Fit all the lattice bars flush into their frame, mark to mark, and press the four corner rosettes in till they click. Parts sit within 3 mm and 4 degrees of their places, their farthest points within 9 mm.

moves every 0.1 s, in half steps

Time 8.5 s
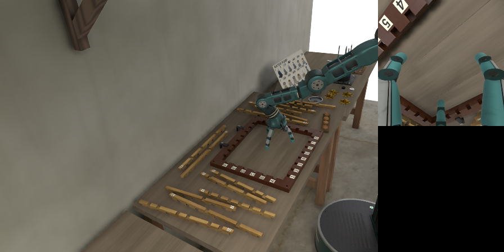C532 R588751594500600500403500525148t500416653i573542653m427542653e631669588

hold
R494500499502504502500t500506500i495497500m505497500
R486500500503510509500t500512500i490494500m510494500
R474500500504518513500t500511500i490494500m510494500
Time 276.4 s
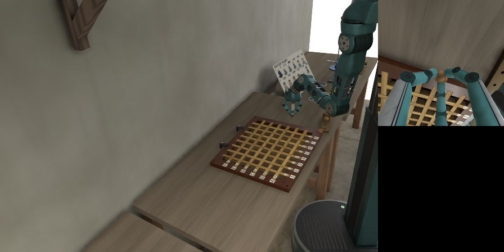C532 R625753663500600500573499431019t500483651i515508652m483510651e659705589

R386500543502486500500
R386498543502488502500
R386498543502488502500
R388498544500488502500i463480467
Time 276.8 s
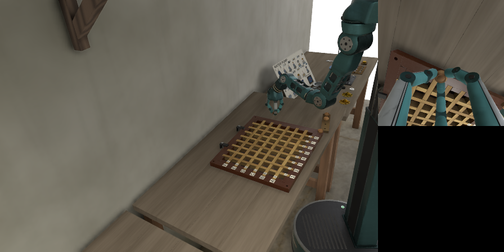C532 R602753672501600500579500438019t500483651i515508652m483510651e647700603

R393500540500488502500i462480467m538478467
R406504536502490502500i462480467
R420506532502492500500i462480467
R442512524502494500500i462480467
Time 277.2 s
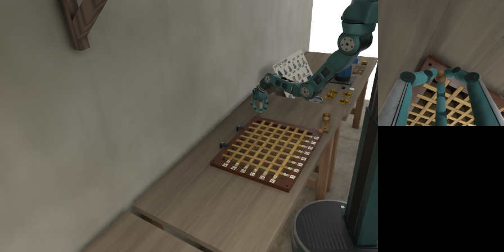C532 R582754679501600500583499444019t500483651i515508651m483510651e634691616

R461516516i462480467
R483514507500498502500i462480467
Ri462480467
Ri462480467
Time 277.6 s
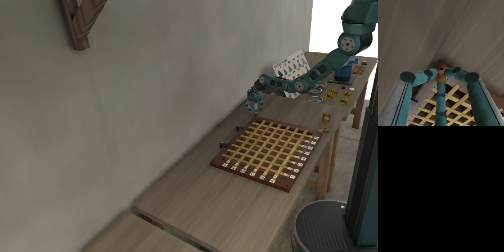C532 R576756681500600500584500446019t500483651i515508651m483510651e630686620

Ri462480468
R500500498i462480468
Ri462480468
Ri462480468
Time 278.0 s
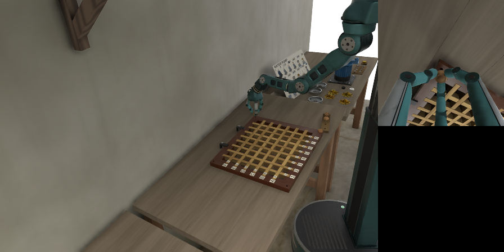C532 R576756681500600500584500446019t500483651i515508651m483510651e630686620

Ri462480468
Rt500528483i464482471m536480471
R500506502t500524486i468484476m532482476
R500510502t500521488i471486480m529484480
R500514502t500519490i473487483m527485482
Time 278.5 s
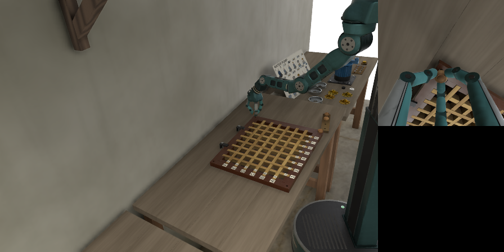C532 R576758681500600500584500446020t500482651i515509652m483510652e630686620

R500514502t500518491i475488485m525486484
R500510500t500517491i476489485m524486485
Rt500517492i477490486m523487486
Rt500516492i478490487m522488487
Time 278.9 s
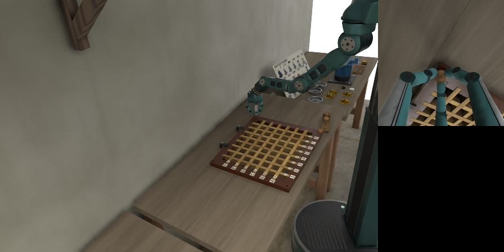C532 R576759682500600500584500446020t500482652i515509652m483510652e629685621

Ri478491487m522488487
Rt500512494i483493491m517491491
R500506500t500504498i494498497m506497497
R500512500t500499500i501500500m499500500
R500512502t500499500
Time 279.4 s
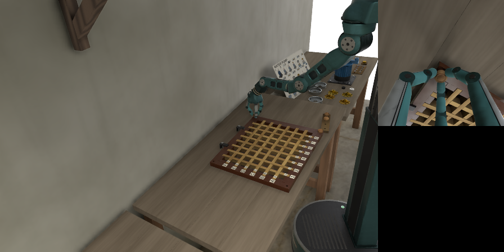C532 R576760682500600500584500446022t500481652i516509652m482510652e629685621

R500508502t500498500i501501500m499501500
Rt500498500i501501500m499501500
Rt500498500i502501500m498501500
R500498500
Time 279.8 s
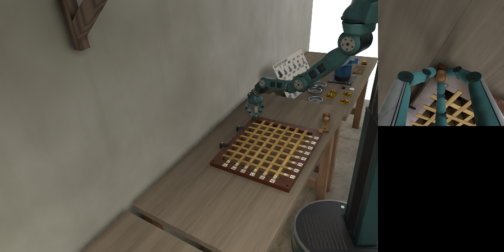C532 R576762682500600500584500446027t500478652i518510652m480512652e629684622

R500494498t500502500i498499500m502499500
R499488496t500504500i496498500m504498500
R499480496t500504500
R499482496t500504500i496498500m504498500
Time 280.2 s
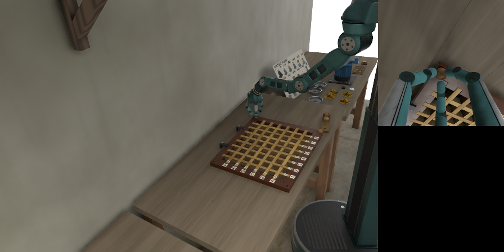C532 R576760681500600500584500446023t500481652i516509653m481511652e629686621

Rt500503500m504498500
R500504498t500501500m501499500
R500514500t500505498i492495496m508496496
R500520502t500501500i499500500m502499500
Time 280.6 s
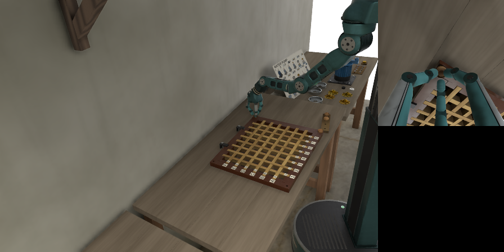C532 R576759681500600500584500446016t500484652i513508652m485509652e629686620

R500522500t500503499i495497498m504497498
R498520498t500502499i494497498m504498498
hold
Rt500502499
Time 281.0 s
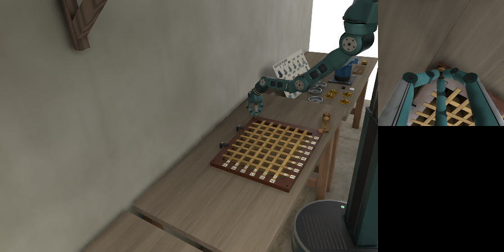C532 R576760681500600501584501446011t500487651i512507651m487507651e629685621

hold
R498518498
R498508498
R498496498i495497498
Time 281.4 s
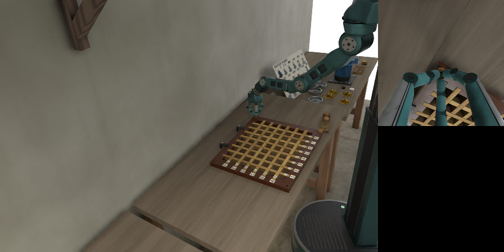C532 R577759681500600500584500446009t500488650i511506651m487507651e629685621

R505482497t500496501i499500499m501500500
R515468492500502500500t500489502i507504500m493504501
R545468487500504500500t500485502i514508502m487507502
R574476479500508500500t500488501
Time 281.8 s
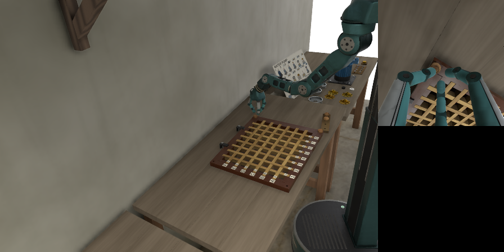C532 R582754680500600500583500444029t500476652i519511652m481511652e633690617

R601488475500512500500m493504501
R618494471500514500500
R626500471500514500500
R628502469498514500500
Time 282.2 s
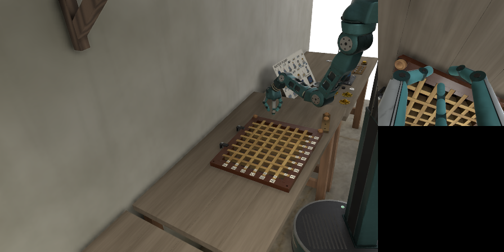C532 R606753674499600501577501437039t500472652i524514653m476514652e648700605

R628502467498514498500
R630500467500514498500
R628500467500514498500
R630502467498516498500
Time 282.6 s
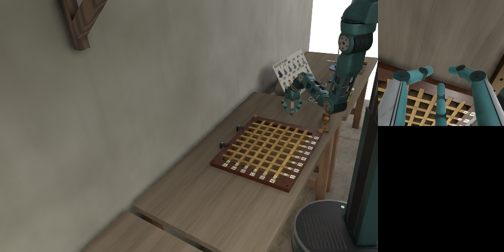C532 R632753667500600501570501429039t500472652i524514653m476514652e659705592

R628502469498516498500
R628502469500514500500
R628500469500514500500
R624502470498514498500
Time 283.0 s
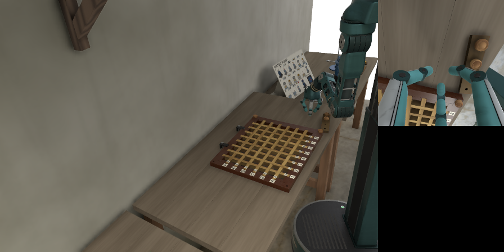C532 R659753661499600501563501422039t500472652i524514653m476514652e664706582

R611504474498512498500
R595510476498510498500
R571516483500508498500
R546522489500506498500
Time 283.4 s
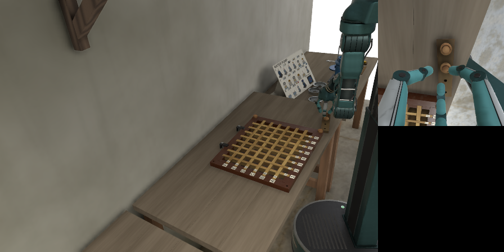C532 R675755656499600500558501418039t500472652i524514653m476514652e665706580

R523516495
hold
hold
hold
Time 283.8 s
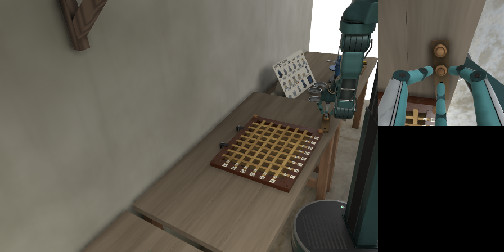C532 R678757656500600501556500417039t500472652i524514653m476514652e665706580

R500500500
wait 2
R500512500
R498524500
R498530500
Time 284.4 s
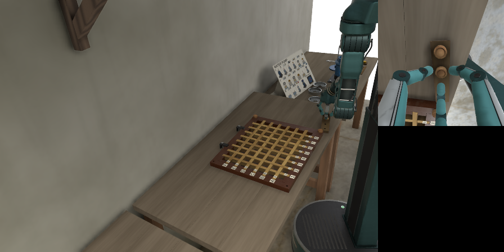C532 R678760656500600500556500417039t500472652i524514653m476514652e665706579

R498526498t500502500i497499500m502499500
R500518498t500504500i496497500m504498500
R500510500t500504500
Rt500504500i495497500m504498500
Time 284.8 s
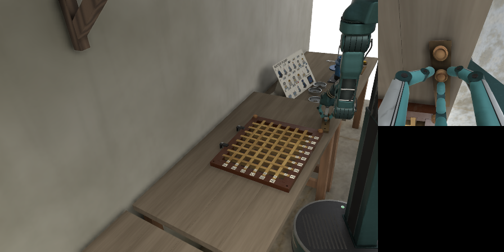C532 R678763656500600501556500417031t500476652i520512653m479512652e665706579

Rt500504500i495497500m504498500
Rt500504500i495497500m504498500
Rt500504500i495497500m504498500
Rt500505498i492496496m507496497
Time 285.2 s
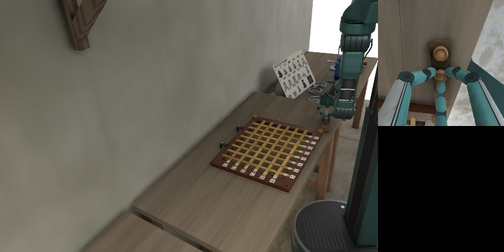C532 R678763656500600501556500417024t500479653i516509654m482510653e665706579

Rt500518491i477487485m523487486
Rt500529482i465480470m535480472
Rt500532479i462478465m538478467
Rt500531480i463478467
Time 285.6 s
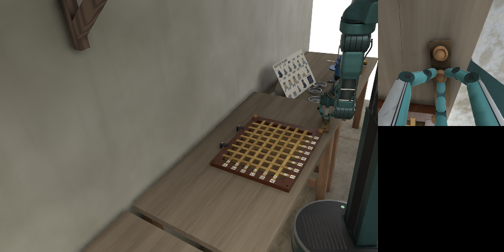C532 R678763656500600501556500417020t500481651i514508652m484509651e665706579

Rm537479468
R500498500
R500482500
R496464499
R477452494500492500500
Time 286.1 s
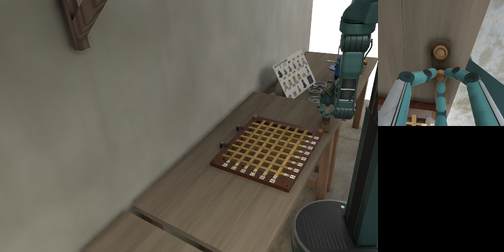C532 R678760656500600501556500417020t500481651i514508652m484509651e665706579

R451452487498482500500
R416468477498470500500
R391488469500462500500
R379498459500458502500
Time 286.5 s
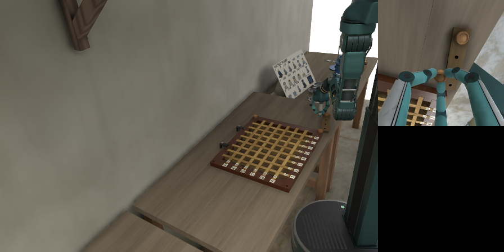C532 R663753652501600500571500430020t500481651i514508652m484509651e663707575

R378500451500458502500
R379500441500458502500
R382500436500458502500
R387500428500460502500
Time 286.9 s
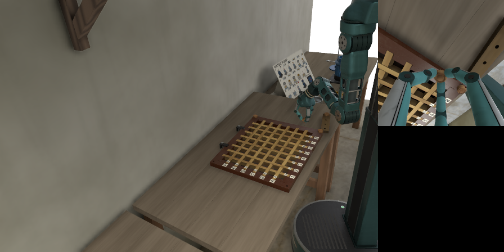C532 R638753640501600500589499454020t500481651i514508652m484509651e665706568

R393502421500460502500
R396502415500460502500
R400502410500460502500
R407500405500462502500
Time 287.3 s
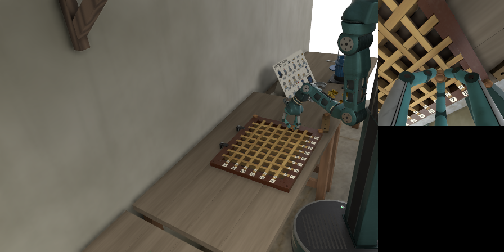C532 R617753623501600501598499480020t500481651i514508652m484509651e670706565

R412500398497462504500
R417500394497462504500
R421500391498462502500
R428500386498462502500
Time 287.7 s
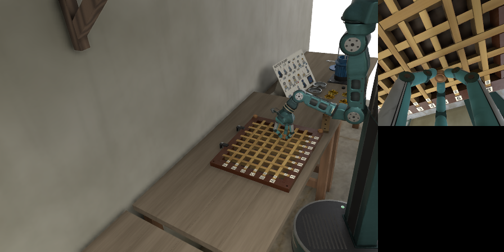C532 R600753602501600501600499507020t500481651i514508652m484509651e674706569

R435502383498462502500
R442502378498462502500
R448500375498464502500
R457500372498464502500
